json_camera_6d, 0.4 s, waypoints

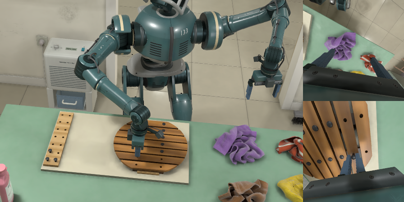R -56 208 1838, -6 75 66, -7 65 -75, 14. L 466 -25 1903, -6 75 66, 98 -7 18, 110. Base. Camera 2218, 6 -75 -66
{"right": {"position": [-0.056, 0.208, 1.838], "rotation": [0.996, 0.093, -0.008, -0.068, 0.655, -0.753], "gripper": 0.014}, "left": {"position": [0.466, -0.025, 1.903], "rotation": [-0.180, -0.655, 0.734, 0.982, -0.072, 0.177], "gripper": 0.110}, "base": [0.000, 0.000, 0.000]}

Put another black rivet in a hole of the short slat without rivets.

{"right": {"position": [-0.057, 0.220, 1.849], "rotation": [0.996, 0.093, -0.009, -0.068, 0.654, -0.753], "gripper": 0.007}, "left": {"position": [0.466, -0.025, 1.903], "rotation": [-0.180, -0.655, 0.734, 0.982, -0.071, 0.177], "gripper": 0.110}, "base": [0.000, 0.000, 0.000]}
